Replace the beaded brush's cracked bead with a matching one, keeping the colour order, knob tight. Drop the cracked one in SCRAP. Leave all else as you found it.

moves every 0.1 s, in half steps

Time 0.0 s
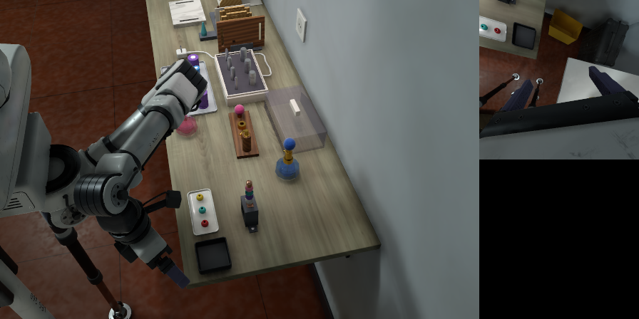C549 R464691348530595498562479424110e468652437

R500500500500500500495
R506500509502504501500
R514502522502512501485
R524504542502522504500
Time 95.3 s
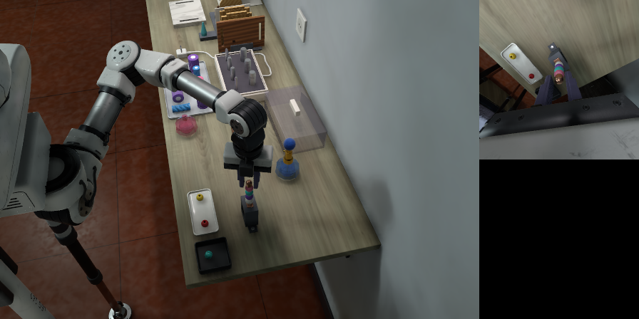C549 R504718417500600500600500496024e431662471

R500500500500428500500
R500498500500470500500
hold
R500500500500500500488
hold
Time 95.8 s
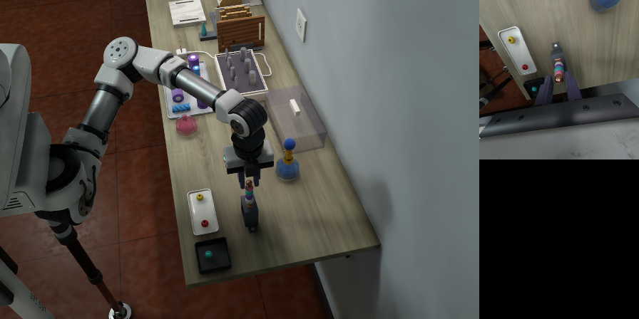C549 R504718417500600500598500519024e430659470

hold
hold
hold
R500502500500500500495
R500502500500508500500
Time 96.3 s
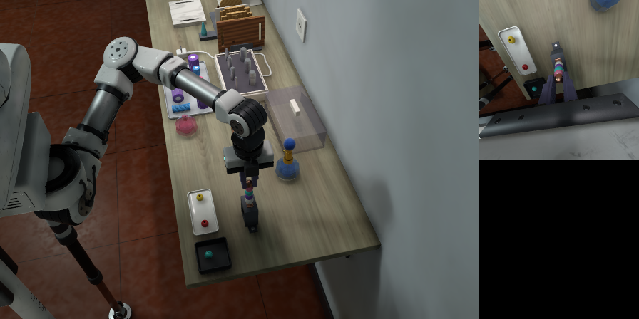C549 R504718417500600500598500519015e430659470

R500502500500546500500
R500500500500590500500
R500500500500614500500e511546513
R500502500500618500500
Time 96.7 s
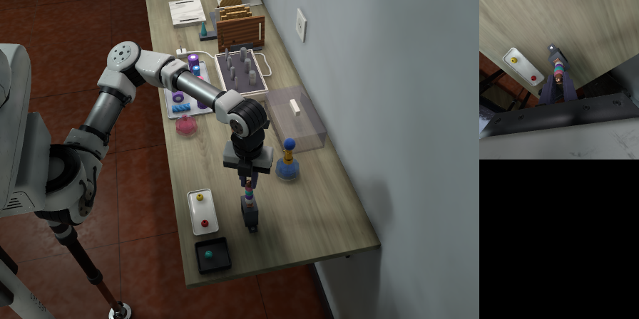C549 R504718417500600500595500468015e431664471

R500502500500618500500
R500500500502618501500
R500500500502618501500
R500502500500618503500e505518503
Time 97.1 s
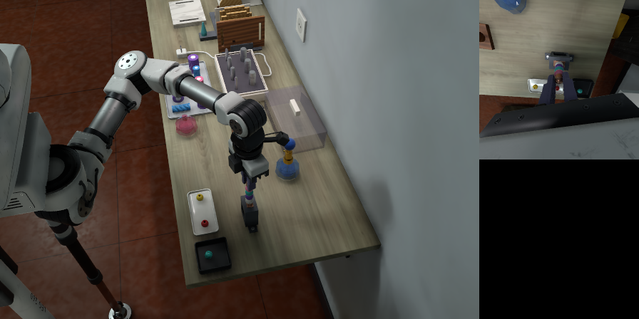C549 R504718417500600500549500413015e433672473

R500502500499620502500e502508501
R500500500500620500500
R500500500500618500500e503506500
R500502500502618501500e501496498
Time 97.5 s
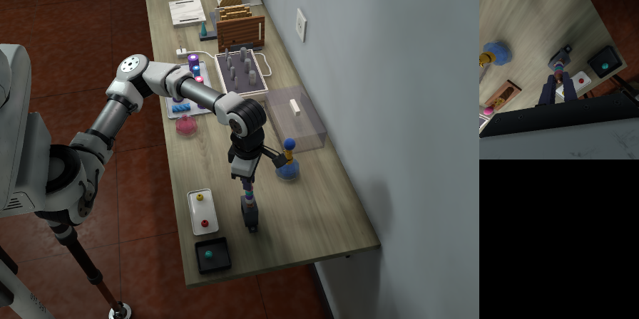C549 R504718417500600500468500405015e434674473

R500502500502618501500
R500502500500620500500e498494499
R502502501499620502500
R500502500502618501500e500500500
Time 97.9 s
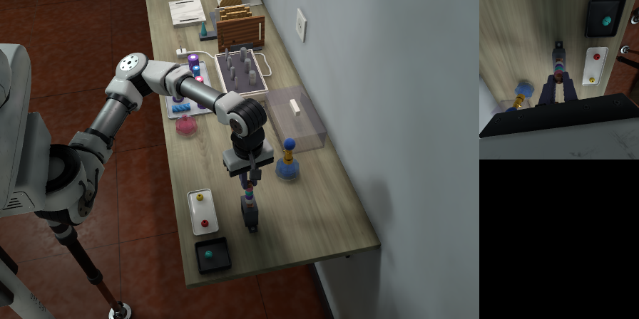C549 R504718417500600500408500460015e433673473

R500502500502618501500e500490497
R500502500502618501500
R500502500500618500500e502508501
R500502500502620501500e500500500
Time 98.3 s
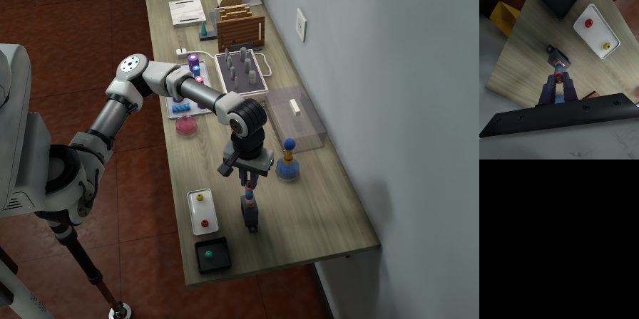C549 R504718417500600500413500550015e434674473

R500502500502620501500
R500502500502618501500e500498500
R500502500502618501500e497494500
R500502500500618500500
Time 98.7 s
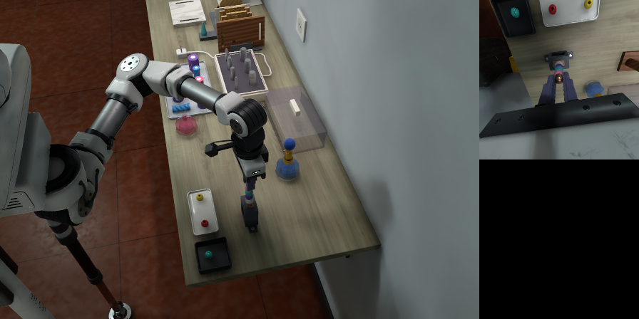C549 R504718417500600500479500598015e434673473

R500500500502620501500
R500500500500612503500
R500500500502572501500
R500500500500530500500
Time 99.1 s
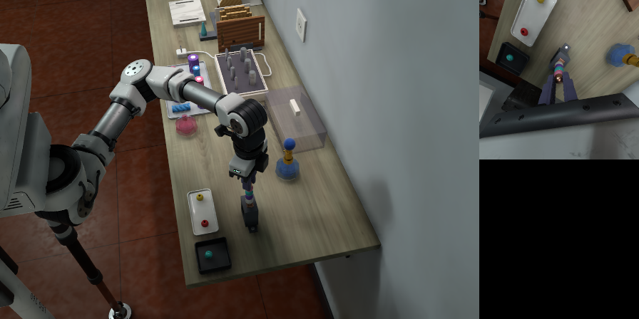C549 R504718417500600500549500587015e435678474

hold
hold
R500500500500498500510
R500500500500498500509
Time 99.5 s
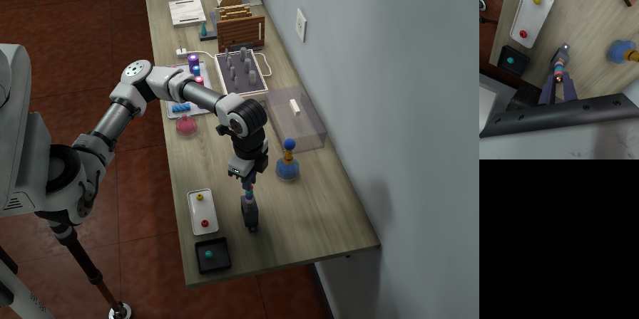C549 R504718417500600500551500586015e435678474

hold
hold
R500500500500494500500
R500500500500454500500
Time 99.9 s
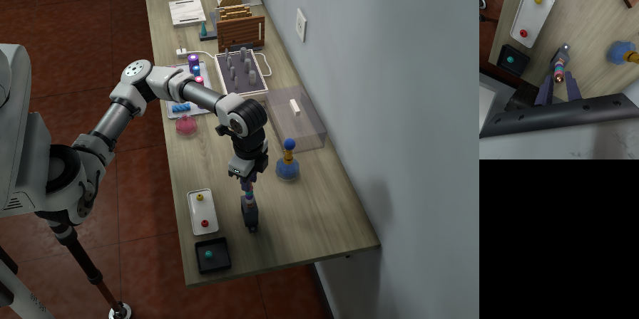C549 R504718417500600500547500588024e435678474

R500500500500410500500
R500500500500386500500
R500502500498382499500e486460495
R500500500498382499500
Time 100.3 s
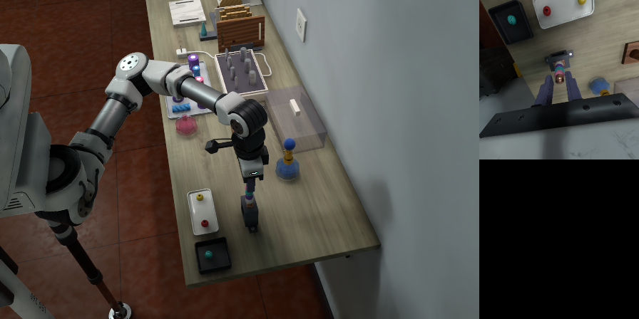C549 R504718416500600500481500598024e434672473

R500500500500382500500
R500500500500382500500
R500500500500382500500
R500500500500382497500
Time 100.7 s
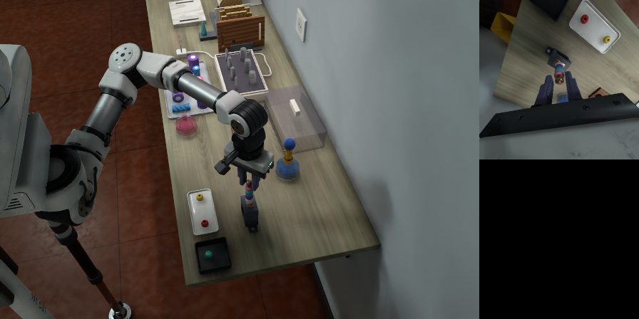C549 R504718417499600500415499552024e431664471

R500498500500380497500e496492499
R500500500498380499500
R500500500498382499500e503508502
R500500500500382500500e500498500
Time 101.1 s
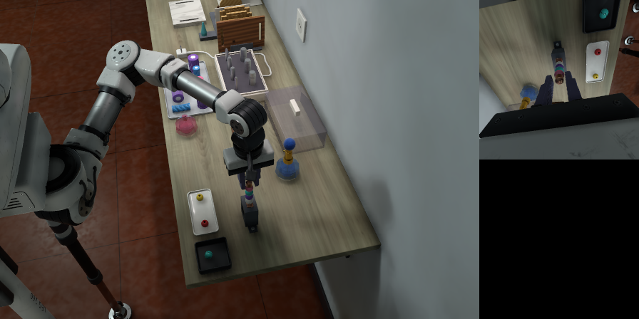C549 R504718417500600500408500462024e431662471

R498500499500382500500e502504501
R500500500500382500500e498496499
R500500500498382499500e498496499
R500500500498380499500e499502502
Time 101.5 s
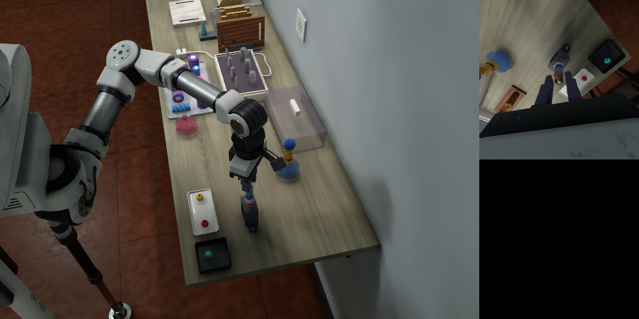C549 R504718417500600500466500406024e431662471

R500500500500380500500e500500500
R500500500500382500500e502506501
R500500500501382498500e498496499
R500500500501382498500e500506503
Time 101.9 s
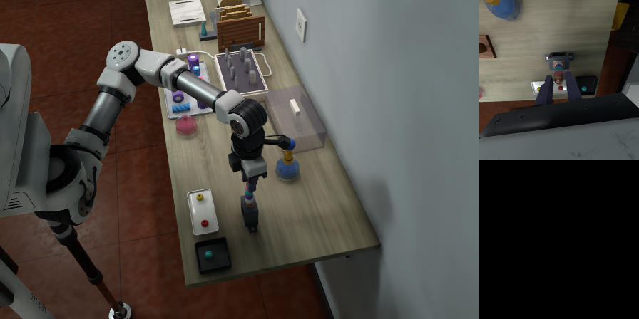C549 R504718417500600500547500412024e431662471

R500500500500382500500e498496499
R500500500498380499500e500502500
R500500500500380500500e500498500
R500500500500382500500e498494499
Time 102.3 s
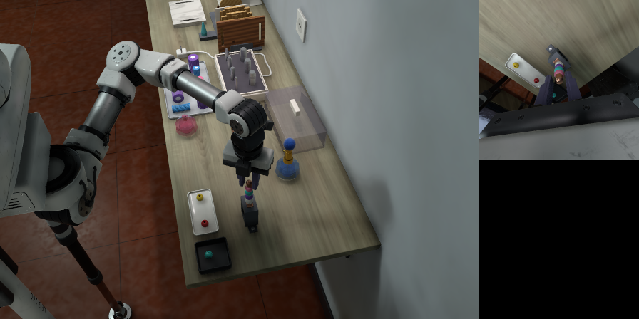C549 R504718417500600500597500476024e431662471

R500500500500390500500e502504501
R500500500500428500500
R500500500500470500500
hold
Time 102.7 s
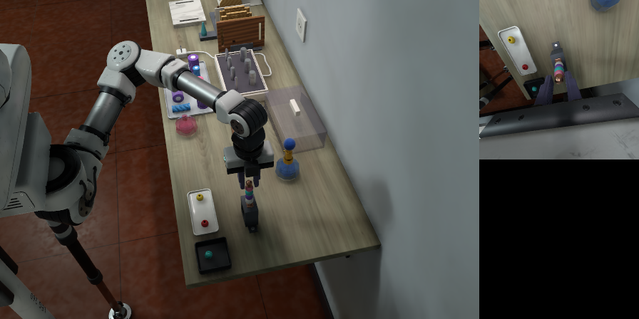C549 R504718417500600500598500519024e431662471

R500500500500500500476
hold
hold
hold
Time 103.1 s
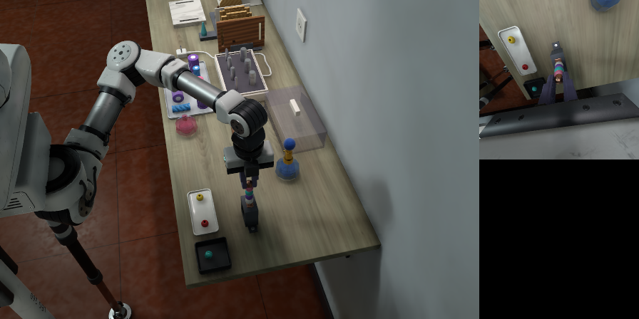C549 R504718417500600500598500519015e431662471

hold
hold
R500500500500546500500
R500500500500592500500
R500500500500618500500e512546511
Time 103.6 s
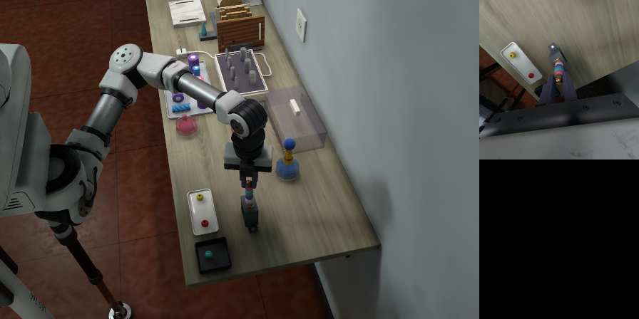C549 R504718417500600500598500478015e431665472

R500500500500618500500
R500500500500618500500
R500500500500618500500
R500500500500620500500e503506500
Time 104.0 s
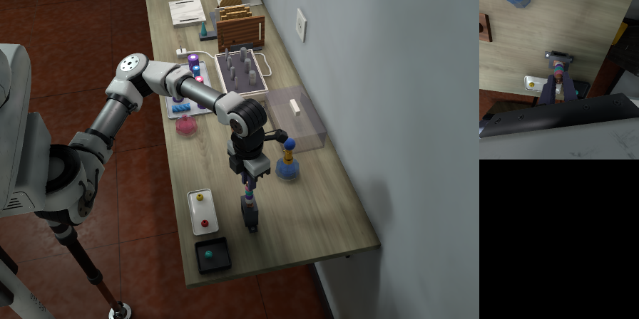C549 R504718417500600500549500413015e433673473

R500500500502620501500
R500500500502618501500e503504500
R500500500500618500500e498494499
R500500500500618500500
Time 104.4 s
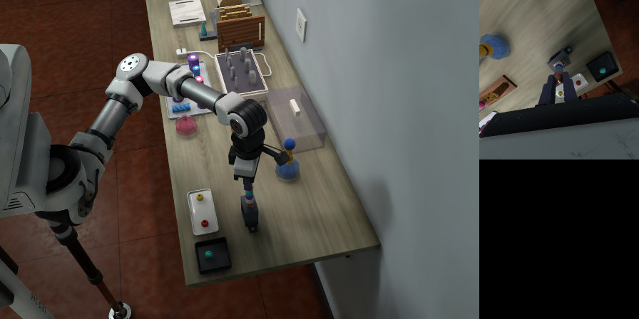C549 R504718417500600500479500402015e434673473

R500500500500618500500e502508501
R500500500502620501500e501498498
R500500500502620501500
R500500500502618501500e500496500
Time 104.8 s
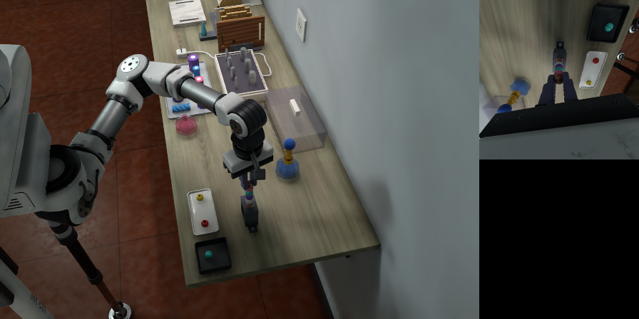C549 R504718417500600500408500460015e434674473

R500500500502618501500e498490499
R500500500500618500500
R500500500500620500500e498496499
R502500501502620501500
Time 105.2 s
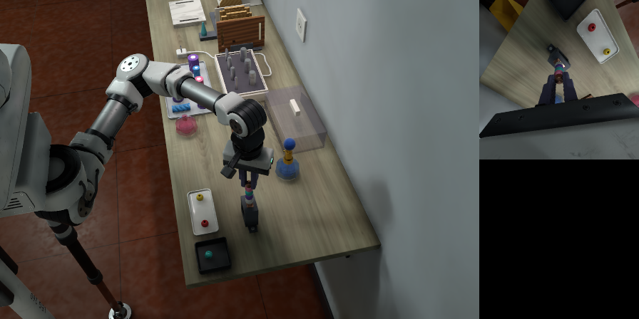C549 R504718417500600500409500541015e434674473

R500500500502614501500e504510501
R500500500500588500500
R500500500500560500500e498494499
R500500500500544500500e492476497
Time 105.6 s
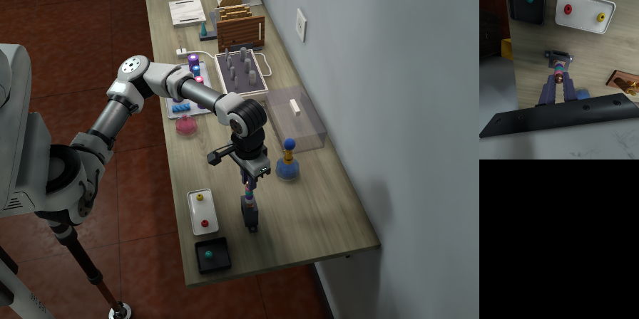C549 R504718417500600500445500583015e434675473

R500500500502540501500
R500500500500540500500
R500500500500496500500
hold
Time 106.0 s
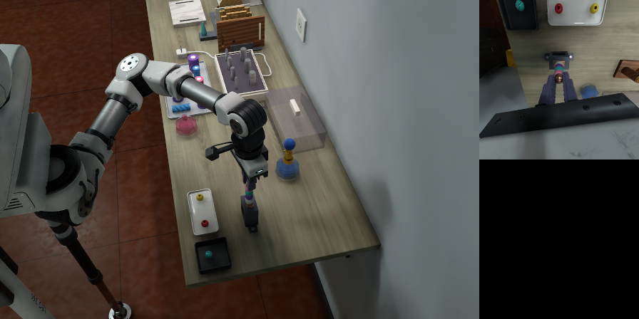C549 R504718417500600500457500590015e433673473

hold
R500500500500500500500
hold
R500500500500500500521
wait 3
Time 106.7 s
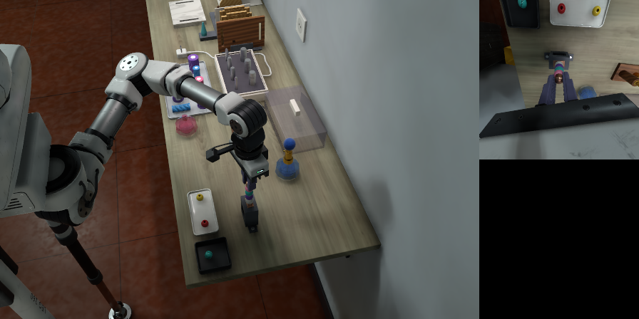C549 R504718417500600500452500588017e433672473

hold
hold
hold
R500490500
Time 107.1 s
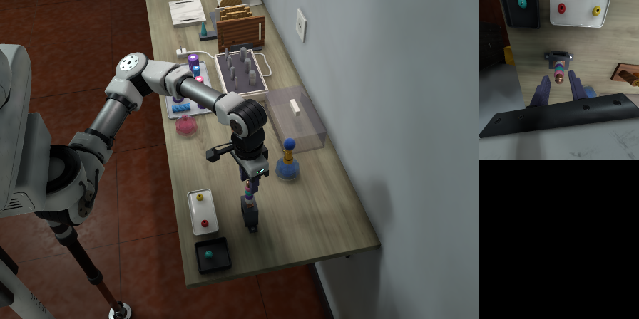C549 R504718417500600500452500588036e433672473

R500476500
R498458499500498497500
R494442498501496496508
R483440496501490488500
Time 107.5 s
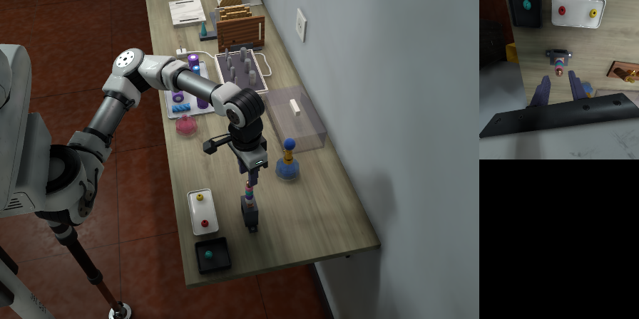C549 R503708416503600501451501587036e432669472

R471446492501484481514
R463456491502480477500
R460458491501478474507
R461462489501476474500
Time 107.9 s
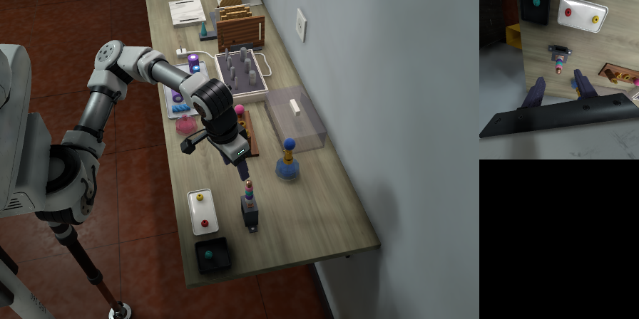C549 R496699415520598503439509579057e422664474

R463462491501478474503
R469466492502482480500
R475474494502486484500
R485486497500490490500
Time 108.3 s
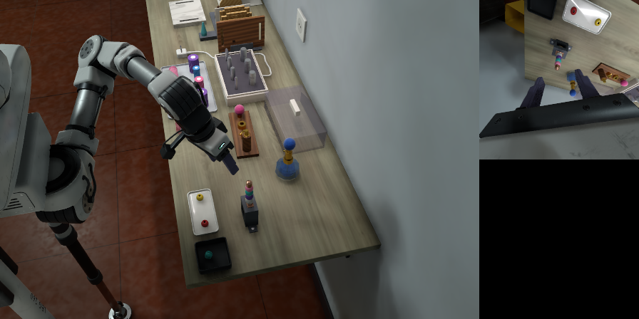C549 R490693413533594508432517571060e413660474

hold
hold
hold
hold
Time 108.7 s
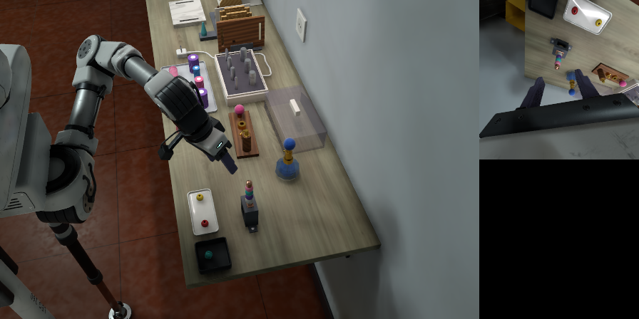C549 R489693413533594508431518570060e412660475

hold
hold
hold
hold
